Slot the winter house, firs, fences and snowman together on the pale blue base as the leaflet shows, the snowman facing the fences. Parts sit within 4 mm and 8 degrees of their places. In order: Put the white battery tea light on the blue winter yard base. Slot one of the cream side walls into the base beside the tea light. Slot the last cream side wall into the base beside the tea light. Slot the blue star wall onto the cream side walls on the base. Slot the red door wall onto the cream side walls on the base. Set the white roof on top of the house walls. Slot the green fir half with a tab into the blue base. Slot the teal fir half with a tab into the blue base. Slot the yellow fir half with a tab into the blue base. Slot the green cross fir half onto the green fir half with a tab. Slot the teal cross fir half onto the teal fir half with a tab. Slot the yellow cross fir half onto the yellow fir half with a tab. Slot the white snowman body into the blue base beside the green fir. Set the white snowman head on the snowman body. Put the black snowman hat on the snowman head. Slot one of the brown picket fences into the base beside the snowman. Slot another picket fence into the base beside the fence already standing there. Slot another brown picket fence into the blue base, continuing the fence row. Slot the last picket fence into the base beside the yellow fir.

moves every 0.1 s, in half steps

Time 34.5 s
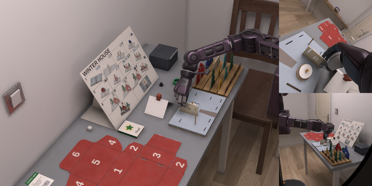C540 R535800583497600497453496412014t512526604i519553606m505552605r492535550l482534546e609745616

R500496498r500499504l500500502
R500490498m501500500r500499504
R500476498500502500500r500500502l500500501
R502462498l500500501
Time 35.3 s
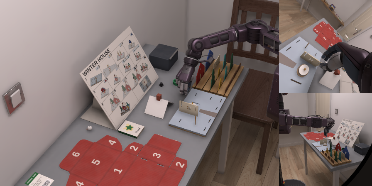C540 R538785588497600497444495417014t513526604i519553605m506552605r492534556l482534549e614736620

R532460552498534500500l500499501e564468533
R539472559498538500500e570474532
R540478563500540500500e570476528
R540486565500540500500e569480524
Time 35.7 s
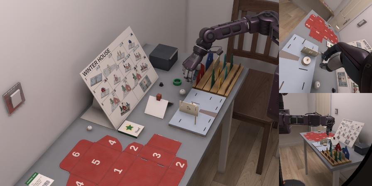C540 R546779601495600497424495435014t512526604i519553605m506552605r492534556l482533550e627730627

R540492565500540500500e566484519
R540494563500540500500e563484514
R542498564500540500500e565482511
R542498566500540500500
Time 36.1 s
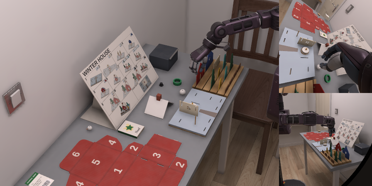C540 R554779614494600498409494459014t512526604i519553605m506552605r492534556l482533550e640727630

R540498565500540500500
R540498565500540500500
R540500565500540500500
R540500565500540500500
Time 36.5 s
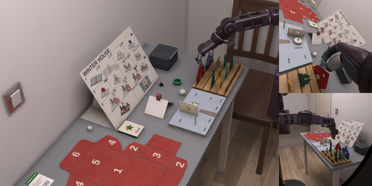C540 R563779628494600499401494487014t512526604i519553605m506552605r492534556l482533550e652725630

R540498565502540500500e547486498
R542498566502540500500
R542500566500540500500
R540504565500540500500
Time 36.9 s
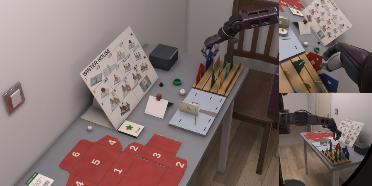C540 R571779642493600500401493515014t512526604i519553605m506552605r492534556l482533550e661723630

R540506565502540500500
R540510565502540500500
R542518566500536500500
R542530568500532500500e516512499
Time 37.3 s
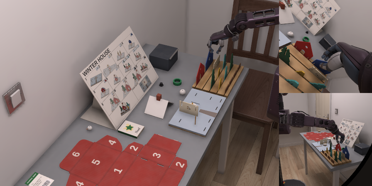C540 R579782656493600502409493540014t512526604i519553605m506552605r492534556l482533550e666725629

R535544556502522500500e510516500
R522554536502512500500e500520502
R511552518e498522502
R503540505500502498500e494512501
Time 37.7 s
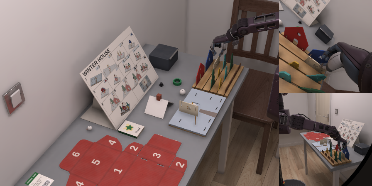C540 R584792664494600503412493548014t512526604i519553605m506552605r492534556l482533550e667729629

R500524498
hold
hold
hold
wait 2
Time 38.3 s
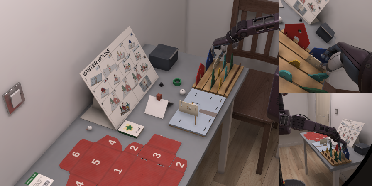C540 R584794663494600503412493548014t512526604i519553605m506552605r492534556l482533550e666729630

R500506498
R500516498
R500526498
R500530498
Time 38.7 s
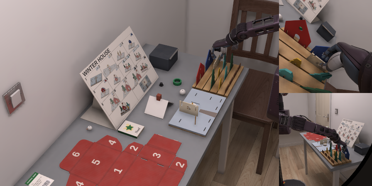C540 R584798664494600503412494548014t512526604i519553605m506552605r492534556l482533550e665731630

R498524498
R498514498
R501506496
R501502496
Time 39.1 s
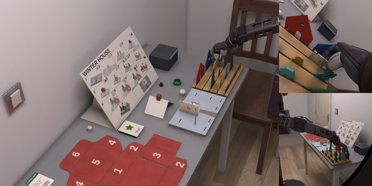C540 R584801663494600503412494548014t512526604i519553605m506552605r492534556l482533550e665733630

hold
Rt500505500i501495500m500495500
hold
Ri500494500m500495500
Rt500504500i500494500m500495500
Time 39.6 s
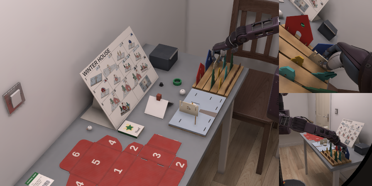C540 R584801663494600503412493548005t513530604i520548606m506548605r492534556l482533550e665733630

Rt500504500i500494500m500495500
Rt500504500m500495500
Rt500502499i499497499m499498499
Rt501507497i498495498m499497498r500500499l500500499
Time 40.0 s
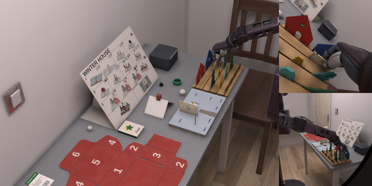C540 R584801664494600503412493548000t513532605i521544606m506544606r492534556l482533550e665733630

Rt501512495i498494497m499495496r500500497l501500498
Rt502513495
Ri499496498m500496498l501500498
R500498498i499496498m500497499r500500498l501500498
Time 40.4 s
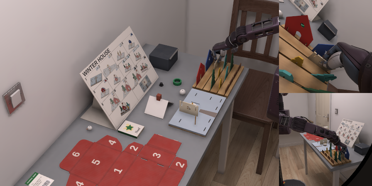C540 R584801663494600503413493548000t512532604i520542606m505543604r492534553l483533548e665733630

Ri499496498r500500498
R500494498t501512496i499496498r500500498l500500498
R498488498
R498478498i499496498r500500498l500500498
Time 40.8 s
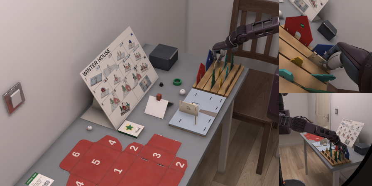C540 R584800664494600503413493548000t512532604i520542606m505543605r492534551l483533546e665732630

R500472498
R501472496t502513495r500500498l500501498
R501478496
R500488498
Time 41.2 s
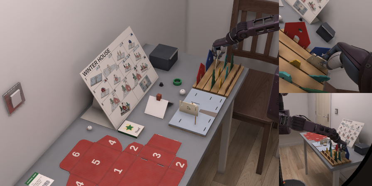C540 R584795663494600503413493548000t512532604i520541605m506544605r492533549l482534544e666730630

Ri499498499r500501499l500501499
R498498498
hold
hold
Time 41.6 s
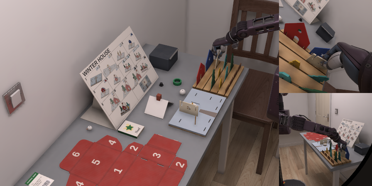C540 R584795664494600503412493548000t512532604i519542605m506544605r492534548l482534543e666730630

R500490498m499495497r499501499l500501500
R500480498
R499464496
R497448493500496502500
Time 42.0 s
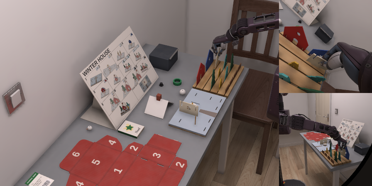C540 R584790663494600503412493548000t512532604i519542605m505544605r491535547l482535543e667729629

R492432485500488500500e511472496
R488422474500480500500e509468495
R482428461500472498500
R478442452500466498500
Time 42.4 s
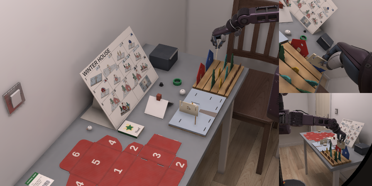C540 R581776658494600502406493534000t512532604i519542605m505544605r491535547l482535543e668724629

R471456443500462498500
R466468436500462500500
R465478431500462500500
R465486429500462498500
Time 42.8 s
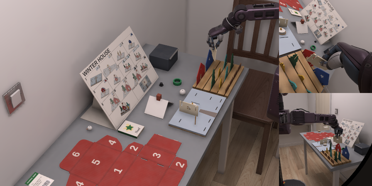C540 R574770645494600501400494508000t512532604i519542605m505544605r491535547l482535543e665722629

R463492429500462498500e469492503
R463496427500462500500
R463500427500462500500
R465502429500462498500
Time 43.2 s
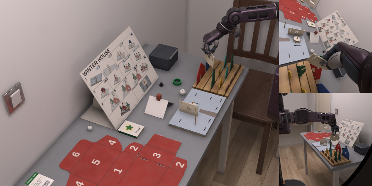C540 R567770631495600500402495481000t512532604i519542605m505544605r491535547l482535543e658721630

R463504429500462498500
R463504427500462500500
R463508427500462500500e449508500
R465510429500462500500e448506497
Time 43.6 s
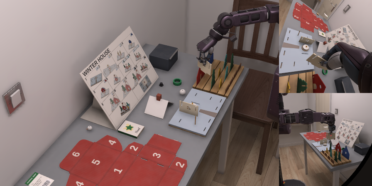C540 R560771617496600499411496455000t512532604i519542605m505544605r491535547l482535543e648723630

R465516431502462500500e448508496
R467524432502462500500
R468534436500462500500
R471544443500464500500
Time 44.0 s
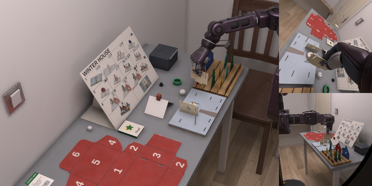C540 R553777604496600499426496433000t512532604i519542605m505544605r491535547l482535543e637726629

R476560449500468500500
R481572458502474500500
R488574474502484500500e471542491
R494566487e485534493
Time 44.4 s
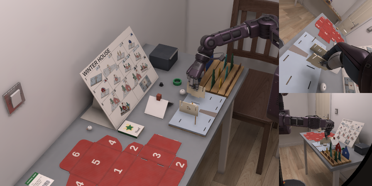C540 R549791597496600499437497422000t512532604i519542605m505544605r491535547l482535543e628735627

R499548494500498500500e492524497
R501528496
R500514498
hold
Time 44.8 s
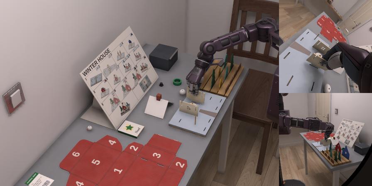C540 R549796597496600499438497422000t512532604i519542606m505544605r491535547l482535543e627739626

hold
hold
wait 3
R500502500496494497500
R500504500495490495500
